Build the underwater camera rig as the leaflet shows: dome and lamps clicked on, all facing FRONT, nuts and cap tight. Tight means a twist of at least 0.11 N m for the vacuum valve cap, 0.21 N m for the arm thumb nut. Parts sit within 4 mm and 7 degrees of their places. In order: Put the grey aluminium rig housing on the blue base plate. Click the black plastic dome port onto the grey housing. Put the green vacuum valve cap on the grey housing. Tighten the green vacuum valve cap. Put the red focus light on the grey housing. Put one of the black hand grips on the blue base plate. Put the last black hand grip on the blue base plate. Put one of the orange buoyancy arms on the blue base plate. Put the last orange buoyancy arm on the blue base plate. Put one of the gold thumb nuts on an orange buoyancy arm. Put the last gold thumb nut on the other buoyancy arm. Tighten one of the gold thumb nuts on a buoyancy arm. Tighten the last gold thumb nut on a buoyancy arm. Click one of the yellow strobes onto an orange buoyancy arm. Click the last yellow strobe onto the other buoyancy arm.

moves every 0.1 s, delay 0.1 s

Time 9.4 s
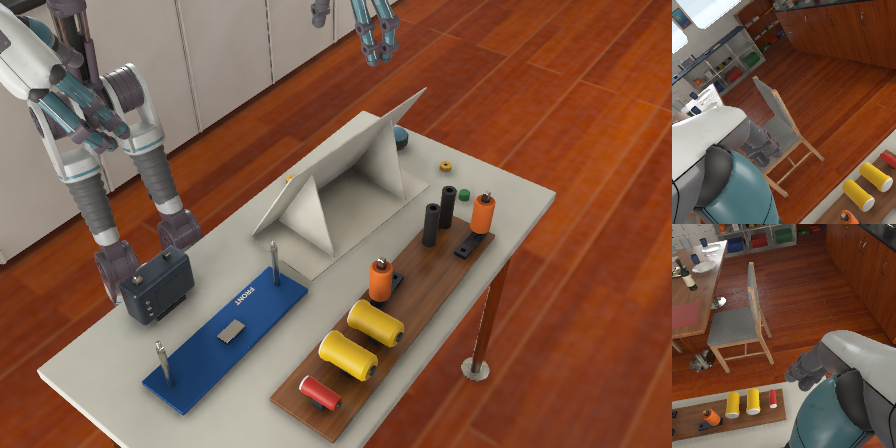C544 R424616434539577551551528419119t521486652i530630654m506630655e289627434 L507626488500600500437500578119t522514652i530370654m506370654e523633600

R514486513533512489500
R513483511536512489500
R512482507538512490500
R510480503541512491500
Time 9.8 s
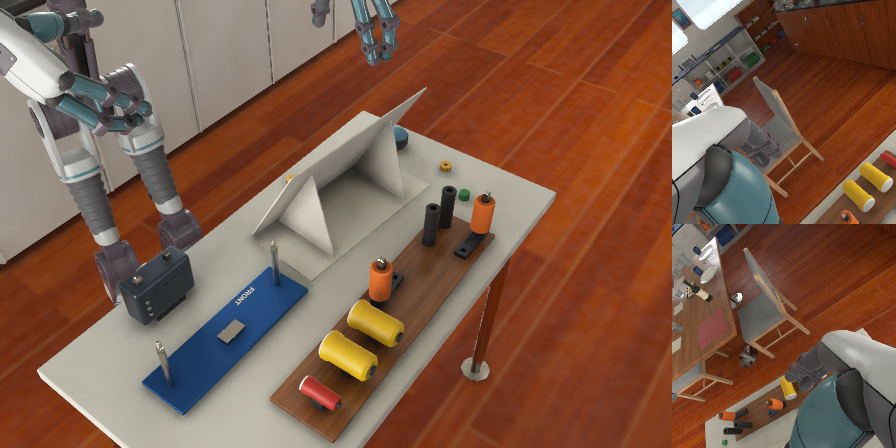C544 R431609440558541570545556430119t521486652i530630654m506630655e288632435 L506626488500600500437500578119t522514652i530370654m506370654e523633600

R508477498543512492500
R505477494545512493500
R503477489547511494500
R500477483549511495500
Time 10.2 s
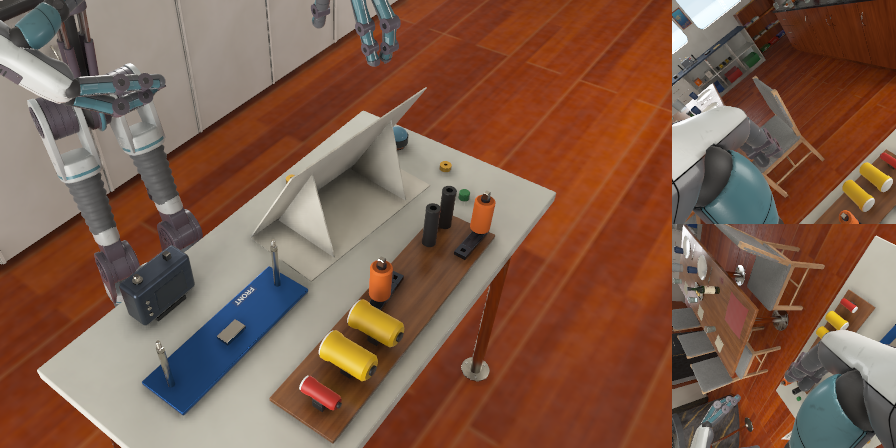C544 R435598440573491568543583465119t521486652i530630654m506630654e286638436 L507626488500600500437500578119t522514652i530370654m506370654e523633600

R498479477551510496500
R496481471553508497500
R495484468555506496500
R496483472553505494500
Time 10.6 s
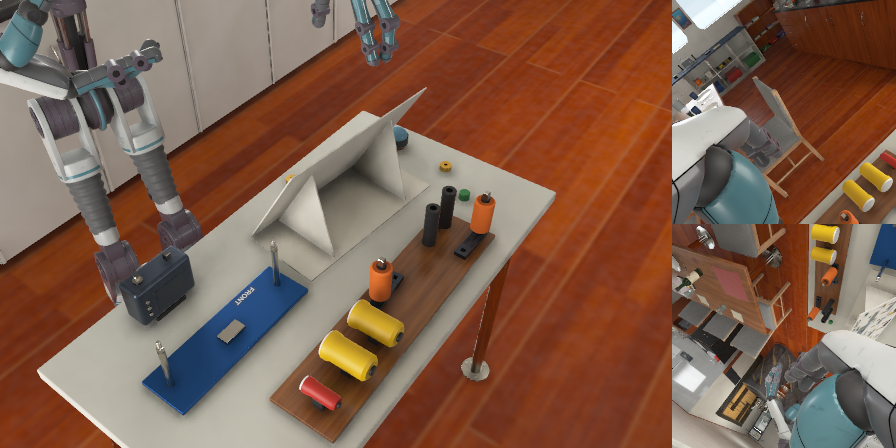C544 R435587430579449535546586521119t521486652i530630654m506630654e283645439 L506626488500600500437500578119t522514652i530370654m506370654e523633600

R501483486543505491500e495513505
R506483499532506489500e496507503
R508487504526507490500e497503502
R507492503525507491500e497503502
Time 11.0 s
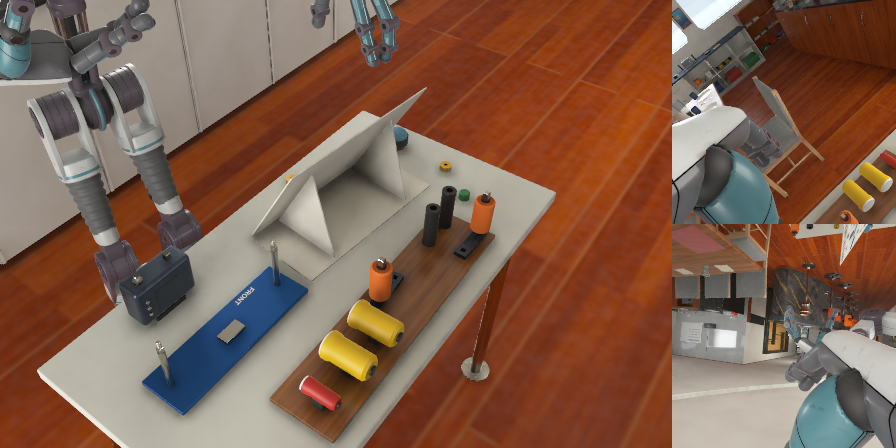C544 R435579421573432491557553562119t521486652i530630654m506630654e281649441 L506626488500600500437500578119t522514652i530370654m506370654e523633600

R506499499527507493500e498503502
R507507494531507495500
R508511491534506496500
R510518489536505497500
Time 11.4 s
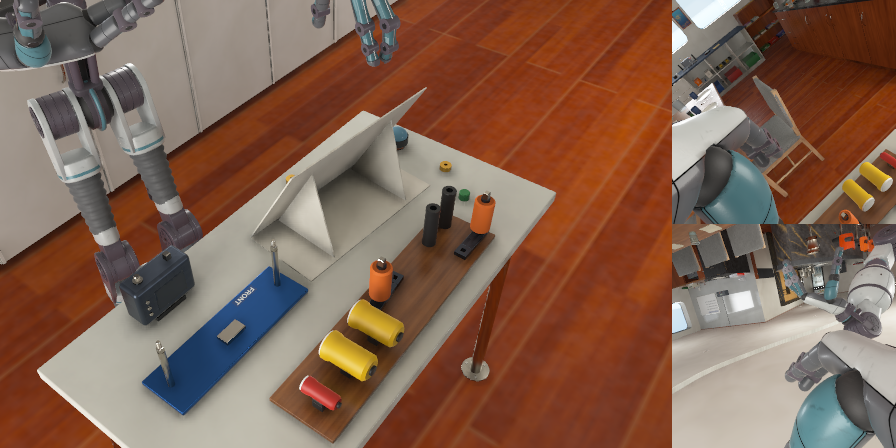C544 R437578419564436458568520571119t521486652i530630654m506630654e281650441 L506626488500600500437500578119t522514652i530370654m506370654e523633600

R510525490537505498500
R509531491537506499500
R508537494537506501500
R506543498536506502500
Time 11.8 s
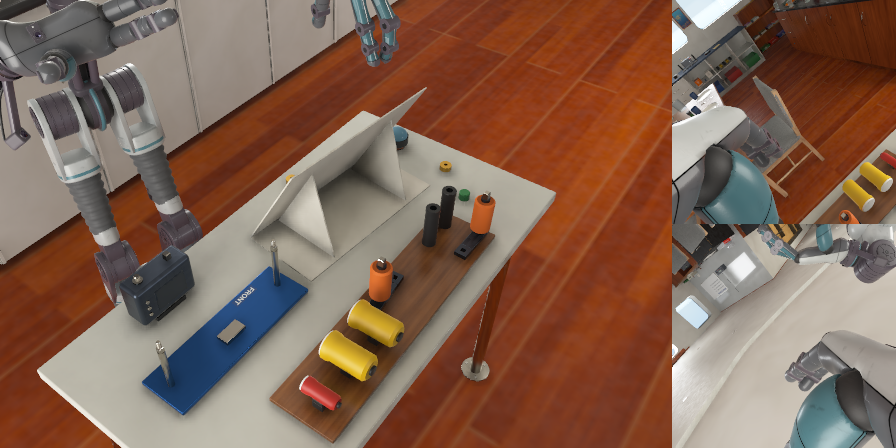C544 R440588413558464427573482566119t521486652i530630654m506630654e284653441 L507626488500600500437500578119t522514652i530370654m506370654e523633600

R505546502535506503500
R503550506534506504500
R501551509532507506500
R499552513531507507500
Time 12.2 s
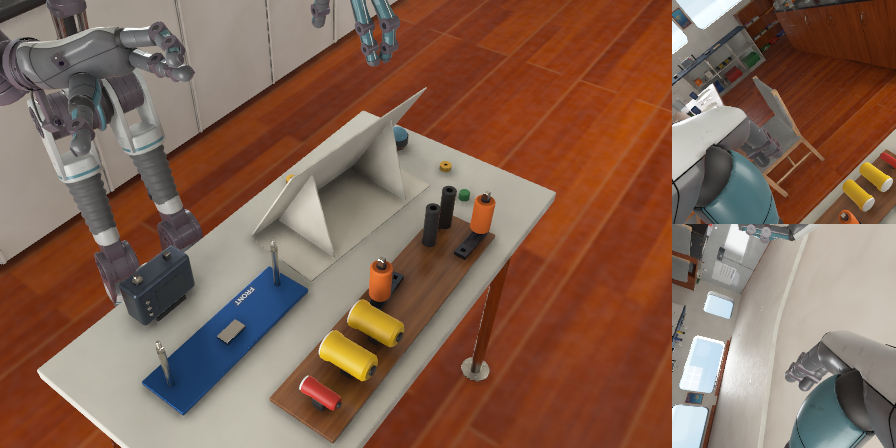C544 R442609412551506414578456544119t521486652i530630654m506630654e287656441 L506626488500600500437500578119t522514652i530370654m506370654e523633600

R496551517529507507500e507503499
R494550519529507508500e507502499
R494549520529508507500e509504499
R494547521531509506500e512507500
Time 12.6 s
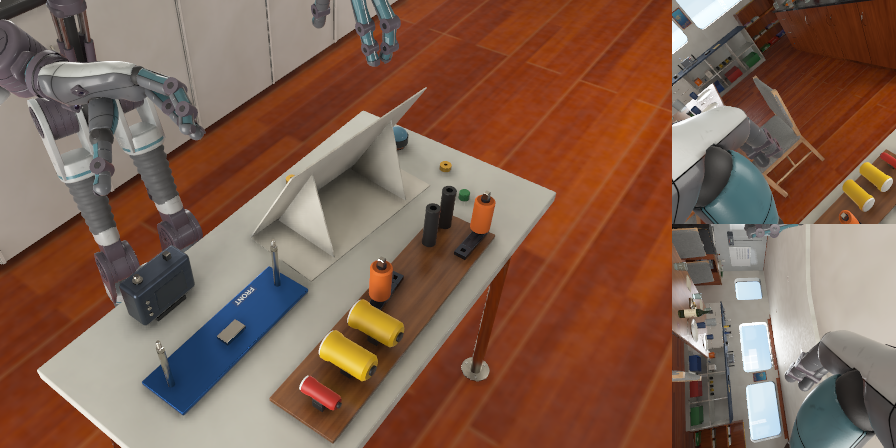C544 R440632419541546421586451516119t521486652i530630654m506630654e289658441 L507626488500600500437500578119t522514652i530370654m506370654e523633600

R495547522532511505500e514509500
R495542523532511504500e515509500
R494539524530511504500e514509500
R492535525527511505500e513509500
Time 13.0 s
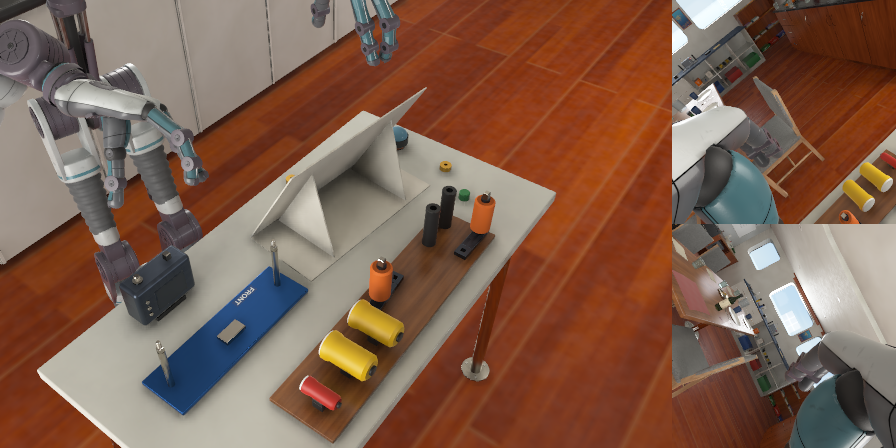C544 R438651428528578443589457484119t521486652i530630654m506630654e294662441 L507626488500600500437500578119t522514652i530370654m506370654e523633600

R492530524524511506500e513508500
R492526524521510506500e513507501
R491524522519510506500e511507501
R491521521516509506500e510507501
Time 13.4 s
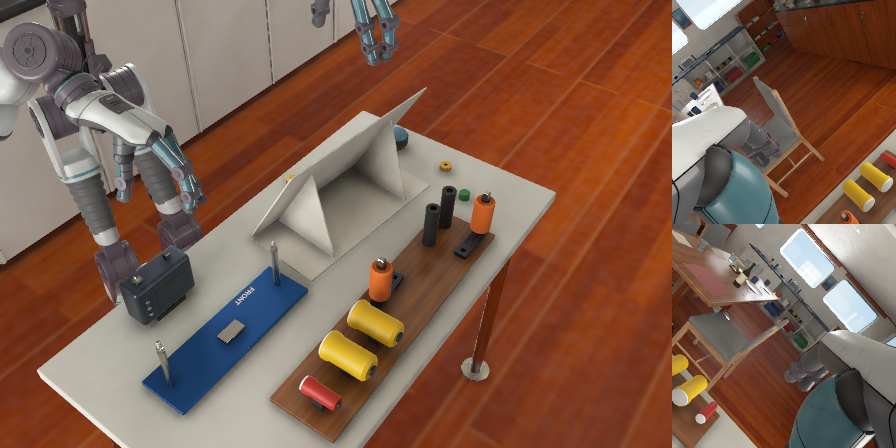C544 R434665439515594470587473458119t521486652i530630654m506630654e299665442 L506626488500600500437500578119t522514652i530370654m506370654e523633600

R492517519514508506500e510505501
R493513516512507505500e508504501
R493511514510506505500e507504500
R494510512508505504500e506504500
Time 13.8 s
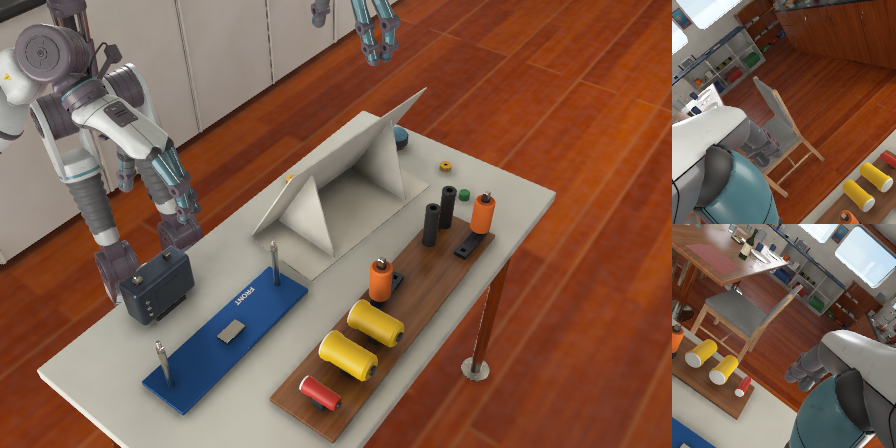C544 R430673448506599489582489444119t521486652i530630654m506630654e302668442 L507626488500600500437500578119t522514652i530370654m506370654e523633600

R495507510506504504500
R496505507505503503500
R498504505503502502500
R499502502
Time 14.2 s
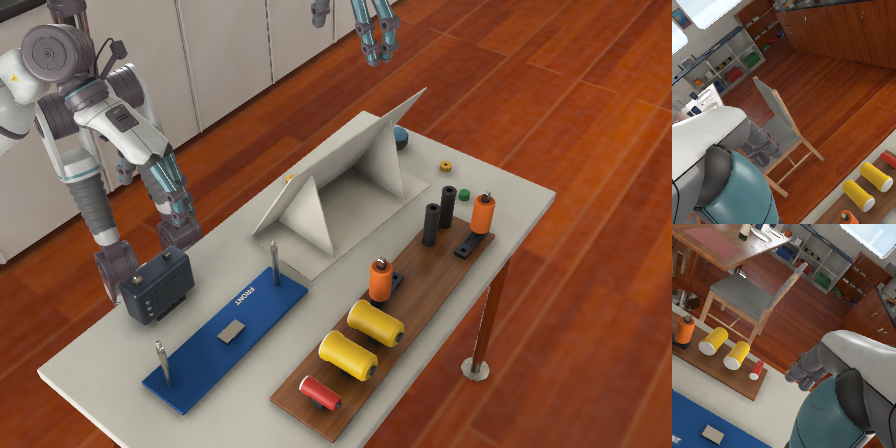C544 R428676453501600498579499439119t521486652i530630654m506630654e304669443 L507626488500600500437500578119t522514652i530370654m506370654e523633600

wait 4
Li501500500
Li502500500m501500500
Li503500500m502500500
Lm503500500
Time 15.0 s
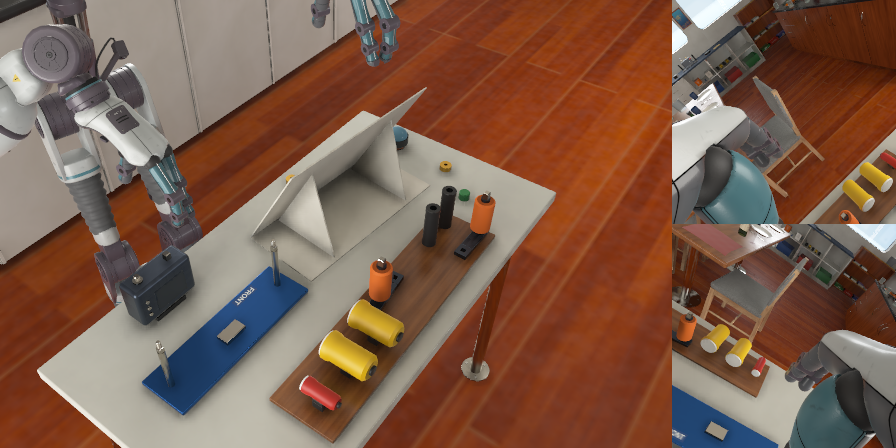C544 R427677453500600500579500438119t521486652i530630654m506630654e304669443 L507626488500600500437500578119t522514652i531371654m506370654e523633600

Li502500500
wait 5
Ri502500500m501500500
Ri503500500m502500500
Ri503500500m503500500
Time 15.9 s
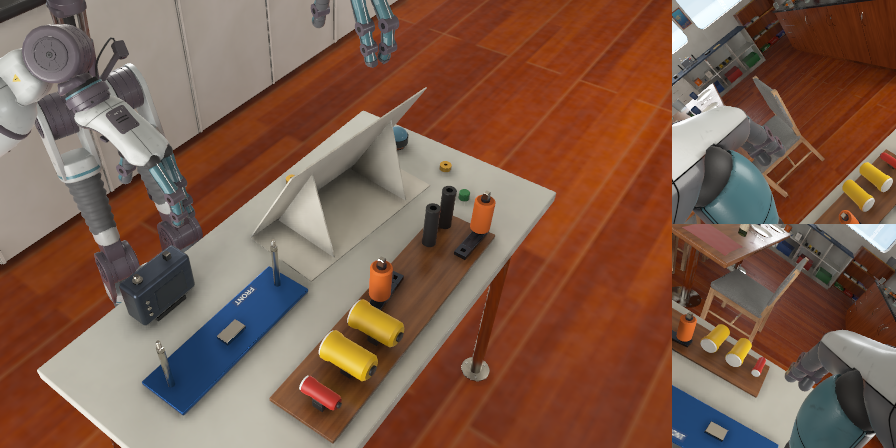C544 R427677453500600500579500438119t521486652i530630654m506630654e304669443 L506626488500600500437500578119t522514652i534371654m509370654e523633600

hold
hold
hold
hold
R496506503501500500500t500501500i500496501m500498500 L503504505500504500500t500499500i500504501m500502500
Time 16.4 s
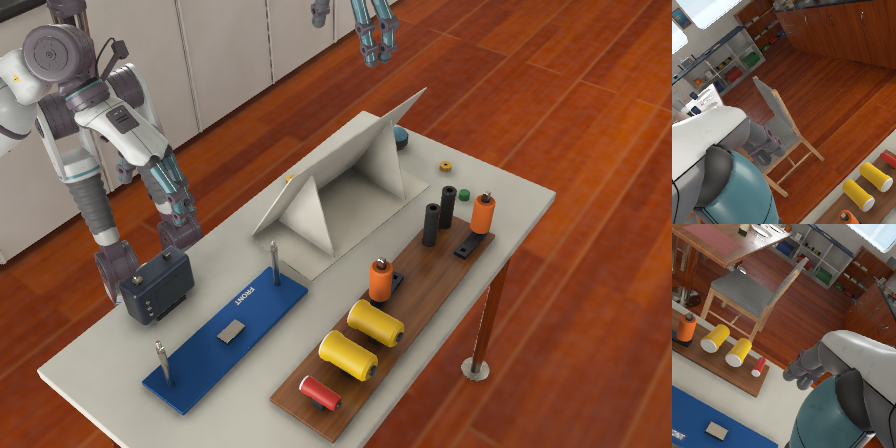C544 R427677453500600500579500438119t521486652i533629654m509630654e304669443 L506626488500600500437500578119t522514652i534371654m509370654e523633600

R492513507501500501500t500505501i500492501m500495500 L508510511500508501500t500495501i500508501m500505500
R485525513501500502500t500508501i501489501m500491500 L515519521501515502500t500492501i500511501m500508500
R480533518501500502500t500510501i501489500m500490500 L521526529501521502500t500490501i500511500m500510500
R476541522502500502500t500510501i500490500m500489500 L526531535501526503500t500489501i500510500m500511500
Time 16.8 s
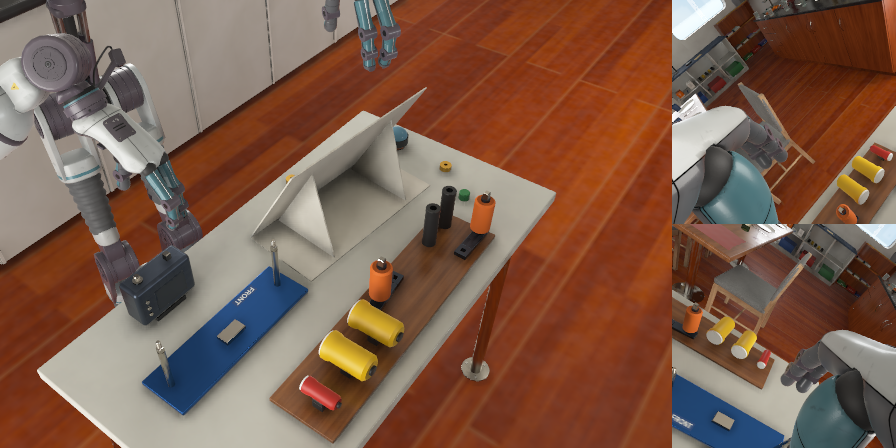C544 R423684456498600501579502438108t522493653i534619655m509624654e301671444 L510631493499600501450498586109t522507653i534381655m509376654e524635607

R475543523502500502500t500511500i500496500m500489500 L527534538501528503500t499489500i500509500m500511500
R478545520502500502500t500505500i500496500m500495500 L528534538502529504500t499490500i500504500m500511500
R483547515502500502500t500504500i500496500m500495500e475508515 L528535537502529504500t500496500i500503500m500505500
R490549508501500502500t499500500i500501500m500499500 L528535536502529504500t500497500m500504500
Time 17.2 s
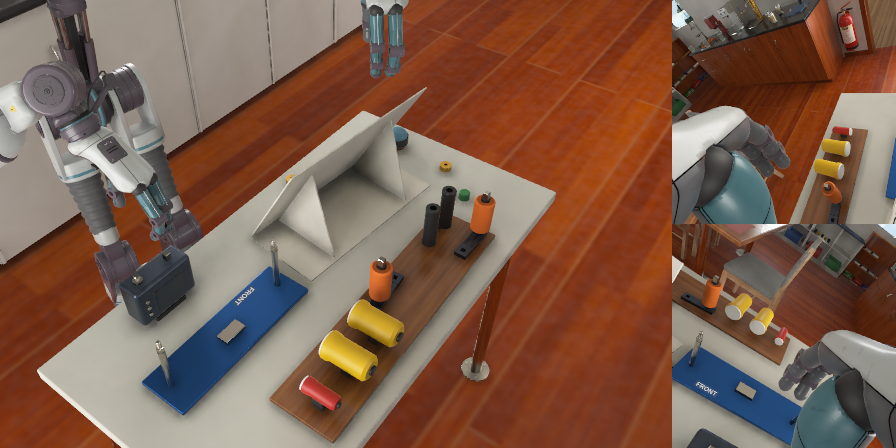C544 R414701465496600503579505439089t522503653i534612655m509613654e288676451 L521644508496600505487495599084t521495653i534390655m509390654e522640630

R495549503t500510500i500497500m500495500 L528536537502528503500t501493500i500504500m500503500
R498547501t500501500i500499500m500499500 L528537537502528504500t500500499i500500499m500501500
R500541501i500501500 L526535538502529504500t500498500i500501500m500502500
R500529500t500498500i500499500m501500500 L523534539502529503500t500502500i500499500m500499500
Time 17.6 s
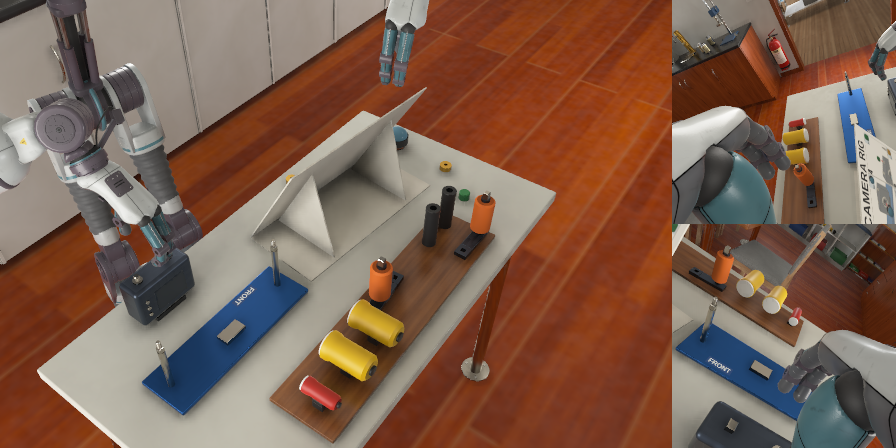C544 R412720467494600504579507439081t522508654i534609655m509610654e282681457 L531658523495600508526494596079t522491653i534393654m509392654e519642643

R500520500i500499500m500499500 L518534541503528503500
R500509499m500499500 L512532544503526503500m500499500
R500503500 L507532546503526503500
L504531548503526503500e495497518
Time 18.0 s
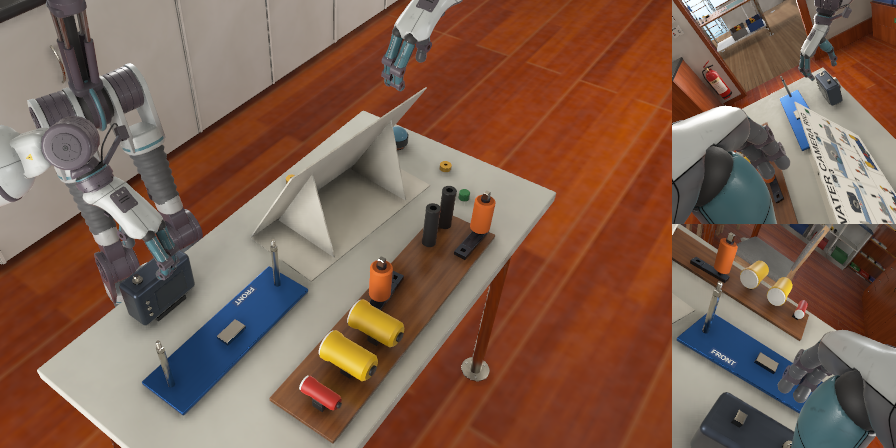C544 R412727467495600504579507439082t522506653i534609655m509609654e281684459 L538672540495599512561493579080t522492653i534392655m509392654e517644648

L503531549503525503500
L502530549503525502500
L502531549503526502500
L502531549503526503500
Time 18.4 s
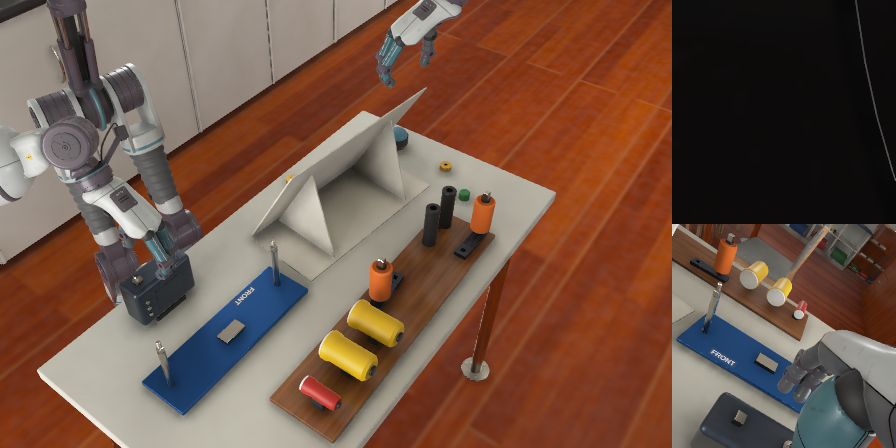C544 R412727467495600504579507439082t522506653i534609655m509609654e280684459 L539684560497599515585494553080t522492653i534392655m509392654e515643656

L502531549503525503500
L501531549503525503500
L501530549503526502500
L501531547503525502500
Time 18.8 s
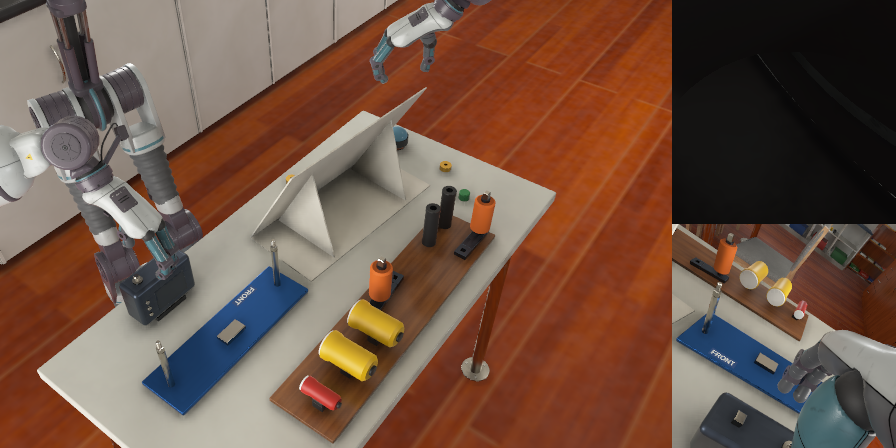C544 R412727467495600504579507439082t522506653i534609655m509609654e280684459 L540696579499598518598497520080t522492653i534392655m509392654e512641663

L501532543503523502500
L501536534502518502500
L501540524502512501500
L501544512502506500500
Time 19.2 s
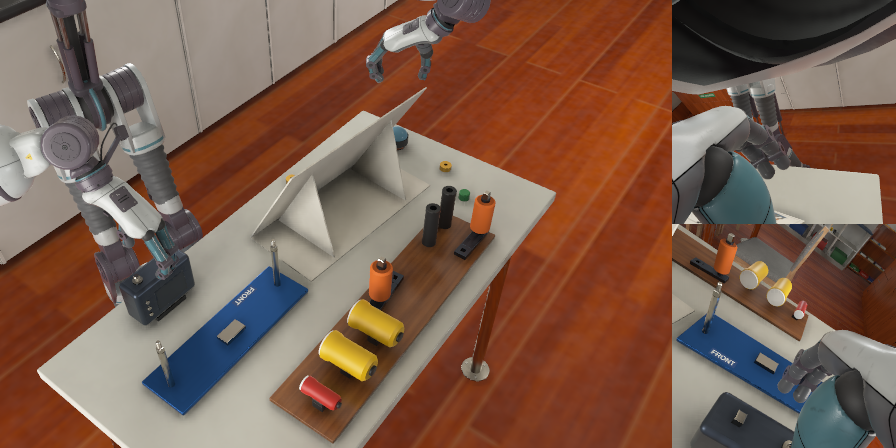C544 R412727467495600504579507439082t522506653i534609655m509609654e280684459 L541710595502598519600499491080t522492653i534392655m509392654e510640668

L500547504501503500500
L500548500
R500500500 L500548500e499518491
L499545500
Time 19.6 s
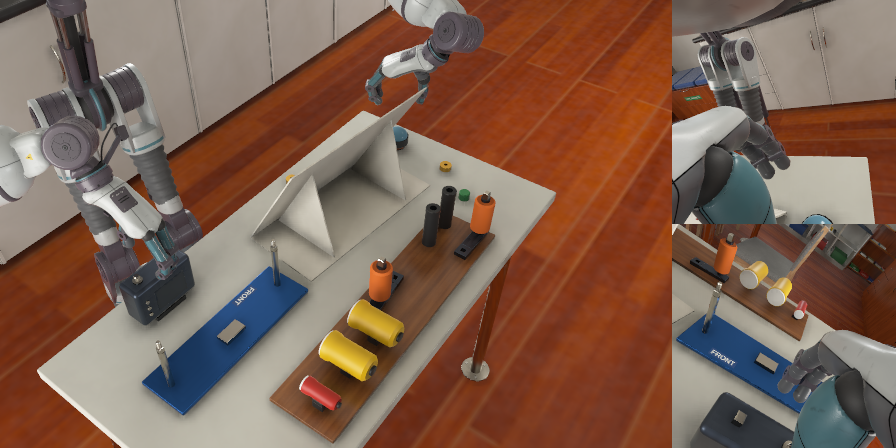C544 R412727467495600504579507439082t522506653i534609655m509609654e280684459 L541729597502598520599500488080t522492653i534392655m509392654e509646666

L499540500
L499530500
L500518501
L500507500
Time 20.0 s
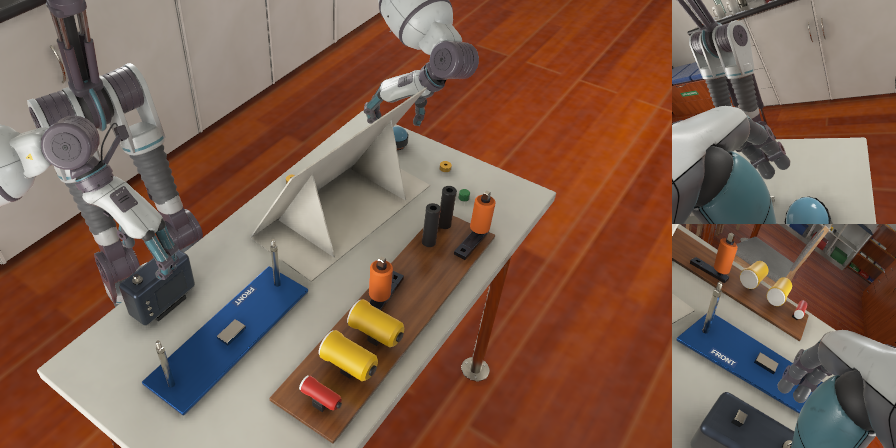C544 R412727467495600504579507439082t522506653i534609655m509609654e280684459 L541743597502598521599500488080t522492653i534392655m509392654e509654663

hold
hold
hold
hold
R500504500 L501505501
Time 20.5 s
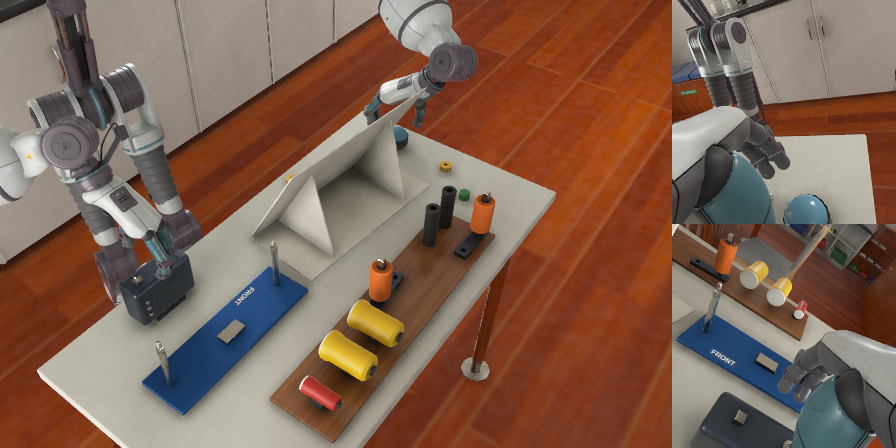C544 R412727467495600504579507439082t522506653i534609655m509609654e280684459 L541744597503598520599500488080t522492653i534392655m509392654e508654662

R500510499 L502510502
R500519500 L503520505
R500525500e496504505 L503526506
R499526501 L501528506
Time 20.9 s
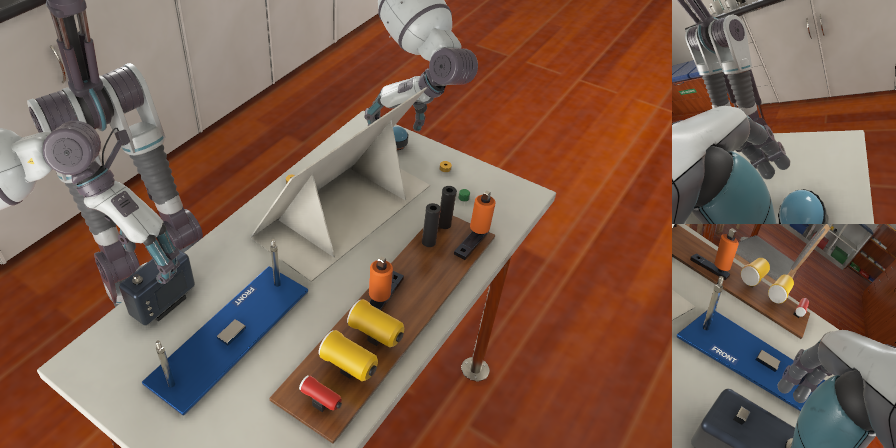C544 R412731466495600504579507439082t522506653i534609655m509609654e280685460 L542748598503598520599500488080t522492653i534392655m509392654e508656661

R499523500 L501523504
R499516500 L501515503
R499508500 L500508502
R500503501
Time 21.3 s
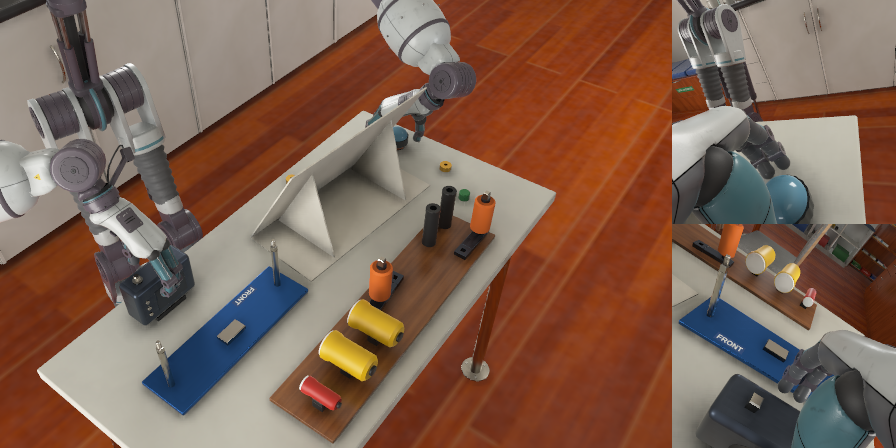C544 R412740467494600504579507439082t522506653i534609655m509609654e279687462 L542758600503598520599500488080t522492653i534392655m509392654e507660660

hold
hold
hold
Rt500502500i500498500m500497500 Lt500496500i500503500m500503500
Rt500506500i500494500m500493500 Lt500493500i500507500m500507500
